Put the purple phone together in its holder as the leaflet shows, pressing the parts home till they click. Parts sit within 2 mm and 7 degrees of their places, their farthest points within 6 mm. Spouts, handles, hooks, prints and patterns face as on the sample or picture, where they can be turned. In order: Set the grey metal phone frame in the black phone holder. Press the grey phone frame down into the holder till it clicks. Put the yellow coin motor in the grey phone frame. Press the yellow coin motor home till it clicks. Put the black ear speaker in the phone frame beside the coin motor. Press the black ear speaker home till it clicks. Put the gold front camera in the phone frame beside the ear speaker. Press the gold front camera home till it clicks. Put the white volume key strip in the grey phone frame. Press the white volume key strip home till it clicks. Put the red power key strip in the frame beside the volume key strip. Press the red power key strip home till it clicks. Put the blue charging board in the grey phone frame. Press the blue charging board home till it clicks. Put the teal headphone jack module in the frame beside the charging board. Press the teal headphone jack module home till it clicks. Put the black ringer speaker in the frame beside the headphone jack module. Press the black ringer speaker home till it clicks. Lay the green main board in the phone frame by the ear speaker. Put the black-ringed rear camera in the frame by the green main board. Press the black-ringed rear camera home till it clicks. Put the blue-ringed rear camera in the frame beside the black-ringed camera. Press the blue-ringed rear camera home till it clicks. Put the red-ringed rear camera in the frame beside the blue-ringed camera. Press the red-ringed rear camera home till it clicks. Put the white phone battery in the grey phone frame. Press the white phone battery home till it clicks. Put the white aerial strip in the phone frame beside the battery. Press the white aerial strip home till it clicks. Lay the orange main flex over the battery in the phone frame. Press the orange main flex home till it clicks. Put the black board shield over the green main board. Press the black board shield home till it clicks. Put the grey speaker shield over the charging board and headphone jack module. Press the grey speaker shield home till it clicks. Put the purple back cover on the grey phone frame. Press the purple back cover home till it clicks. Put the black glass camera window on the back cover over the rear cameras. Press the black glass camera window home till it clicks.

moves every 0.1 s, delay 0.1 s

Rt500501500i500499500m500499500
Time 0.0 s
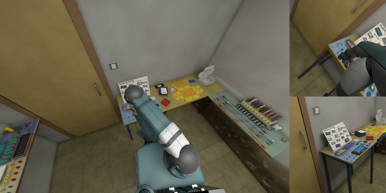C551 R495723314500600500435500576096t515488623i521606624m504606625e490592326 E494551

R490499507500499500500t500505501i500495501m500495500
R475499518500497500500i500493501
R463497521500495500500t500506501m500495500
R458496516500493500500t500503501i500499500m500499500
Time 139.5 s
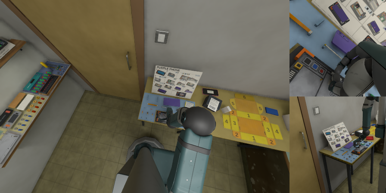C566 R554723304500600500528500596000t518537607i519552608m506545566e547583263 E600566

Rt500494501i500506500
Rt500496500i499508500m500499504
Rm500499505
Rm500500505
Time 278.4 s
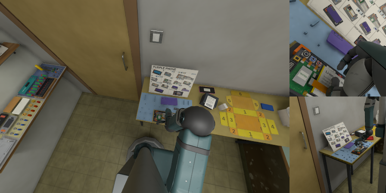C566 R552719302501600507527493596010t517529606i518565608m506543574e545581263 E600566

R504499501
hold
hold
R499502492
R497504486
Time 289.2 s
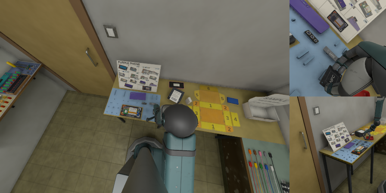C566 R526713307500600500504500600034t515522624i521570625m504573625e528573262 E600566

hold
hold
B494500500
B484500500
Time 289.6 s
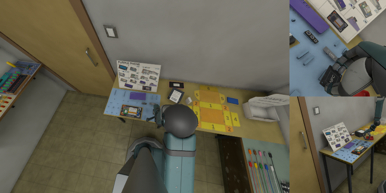C566 R526713307500600500504500600034t515522624i521570625m504573625e528573262 E600566

R499500500 B473500500
B462500500
B453500500
B445500500
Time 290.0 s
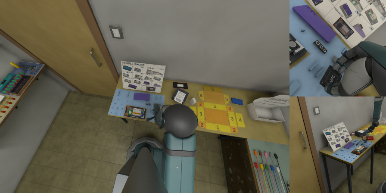C566 R526713307500600500504500600034t515522624i521570625m504573625e530573262 E600566

B439500500
B435500500
B433500500
B433500500
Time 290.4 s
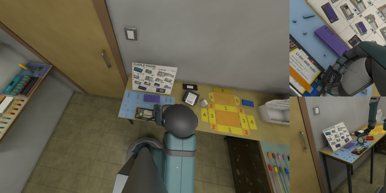C566 R526713307500600500504500600034t515522624i521570625m504573625e532573262 E600566

B435500500
B439500500
B444500500
B452500500
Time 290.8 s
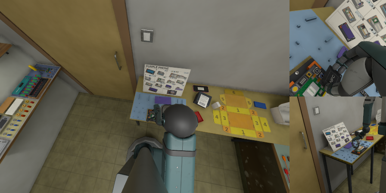C566 R526713307500600500504500600034t515522624i521570625m504573625e531573262 E600566

B461500500
B472500500
B483500500
hold
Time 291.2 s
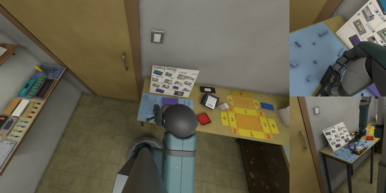C566 R527713307500600500504500600034t515522624i521570625m504573625e530573262 E600566

hold
R503500498 B500500500
R510500492500502500500
R517500484500504499500
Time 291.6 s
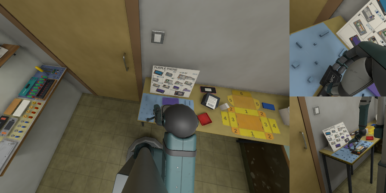C566 R527713307500600500505500600034t515522624i521570625m504573625e528573262 E600566

R524501479500505499500
R527502478500505499500
R523503481500505499500
R517504485500504499500
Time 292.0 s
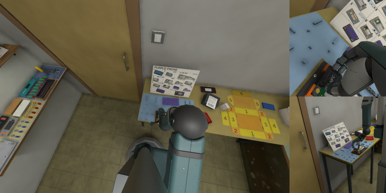C566 R537713298501600500512500599034t515522624i521570625m504573625e534573262 E600566

R510504491
hold
hold
hold
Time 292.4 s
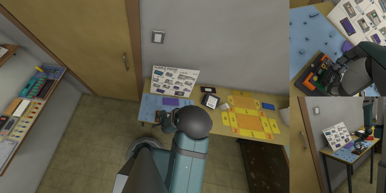C566 R540715295502600500515500599034t515522624i521570625m504573625e538574262 E600566

R500502501
R499505501
R499505500
R499504500m500496499
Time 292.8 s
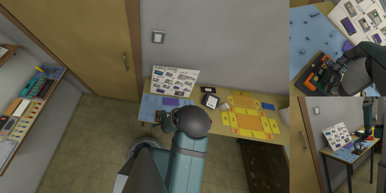C566 R540716296502600500515500599034t515522624i521570625m504573625e538575262 E600566

Rt501506498i500498499m500498499
Rt500500499i500503500m500501500
R500500500t500496500i500505500m500503500
Ri500506500m500503500
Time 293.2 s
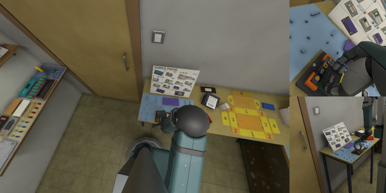C566 R540717296502600500515500599035t515522624i521571625m504573625e538576263 E600566

Rt500496501
hold
R500498500t500499500
R500496501
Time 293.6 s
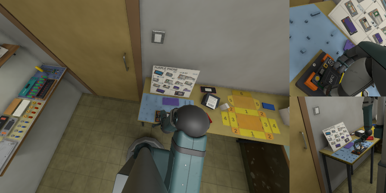C566 R540717296502600500515500599043t515518625i521576625m504576625e538576263 E600566

R502496507502501500500
R505497513504502500500
R506498516505502500500
R505499516504502500500
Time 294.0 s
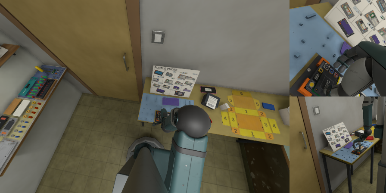C566 R541715300502600504516496599043t515518624i521576625m504576625e538576262 E600566

R503500509
R501500503501501500500
hold
hold
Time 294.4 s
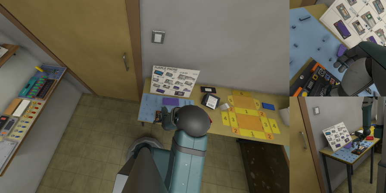C566 R542715303501600507518493598043t515518624i521576625m504576625e539577263 E600566

R500501500500500500500
R500503500
R500506499
R500508499
R500509498
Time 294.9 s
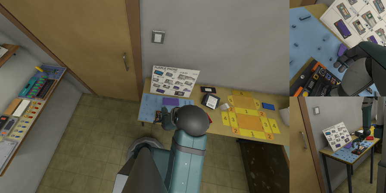C566 R542716303501600507518493598043t515518624i521576625m504576625e539578263 E600566

R500511498
R500512499t501499501
hold
hold
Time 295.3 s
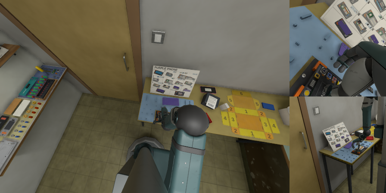C566 R542717303501600506518494598041t514519623i521576625m504576625e539578264 E600566

Rt502497501
R501509501t502497502
R502501507500500500500
R503494515498500500500t502497502
R504491521497500500500t502499501
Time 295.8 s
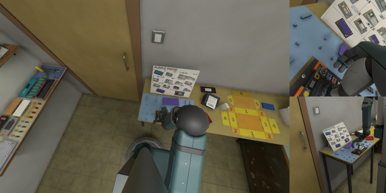C566 R542717304501600504518496598044t514517625i521576625m504576625e539577263 E600566

R504491521497500501500t500501499
R503495513
hold
hold
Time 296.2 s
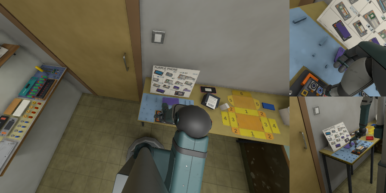C566 R544714311500600500518500598043t516517625i521576625m504576625e539575262 E600566

hold
R500500499500500500500
R500500500
Ri500501501m500499500
Rt500493501i499508502m500491497
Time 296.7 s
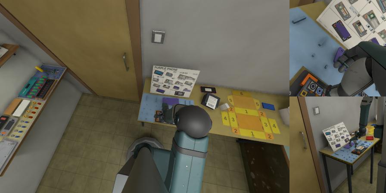C566 R544714311500600500518500598043t516517624i521576625m504576625e539575262 E600566

Rt499483501i496519501m501475479
Rt500475499i495524498m502470459
Rt500478498i496520497m502480460
Rt500486498
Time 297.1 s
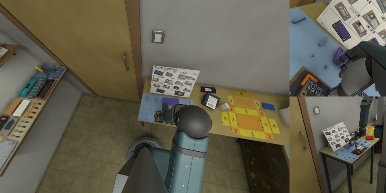C566 R544714311500600500518500598055t515502625i518595626m505550602e539575262 E600566

Ri499504499m500498491
Rm500500495
Rm500501496
R501501505t500515501i499489502m500501497
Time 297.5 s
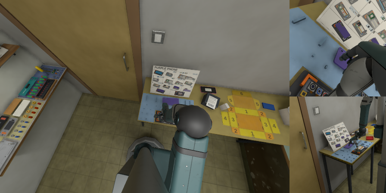C566 R544714311500600500518500598071t515488623i516606624m506543577e539575262 E600566

R502501515t500517500
R502501517t500514497i500487500
R502501509t500510491i500489493
R501500502t500511484i500489488
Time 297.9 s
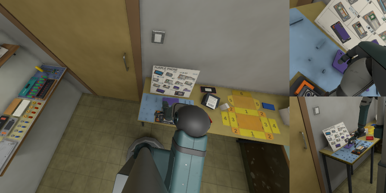C566 R544714316500600500518500598049t515504623i515593626m506544575e539577263 E600566

Rt501510486i501489484
Rt501511491i501490489
Rt501510497i501490494
Rt500501499i500500498 B507500500
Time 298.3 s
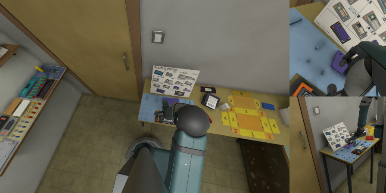C566 R545714317500600500518500598028t516517607i516577609m506544575e539577263 E600566

Rt500502499i500498499m500500498 B518500500
Rt500501500i501496500m500500499 B531500500
Rm500500501 B542500499
Rt500501500i500499500m500500501 B552500499
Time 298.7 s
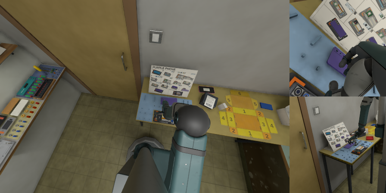C566 R545714317500600500518500598021t517522606i517572607m506544573e540577263 E600566

Rt500502499i500499499m500499500 B559500499
Rt501502500i500499500m500499500 B563500500
Rt500500499i500497500m500500499 B564500499
Rt500502499i500495499m500500497 B564500499
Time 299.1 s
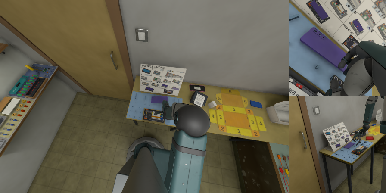C566 R545714317500600500518500598017t517525606i517569607m506543574e539577263 E600566

Rt500500501i500501500m500501500 B560500499
Rt500500501i500502501 B553500500
Rm500500502 B543500500
B532500500
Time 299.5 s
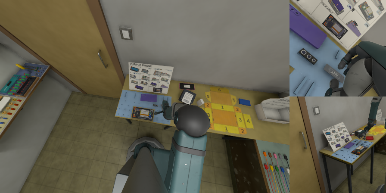C566 R544714317500600500518500598016t517525606i517568607m506544573e538577263 E600566

B520500500
hold
hold
hold
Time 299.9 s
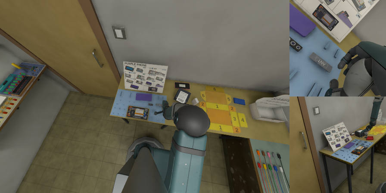C566 R544714317500600500518500598016t517525606i517569608m506543574e538577263 E600566

hold
hold
hold
hold
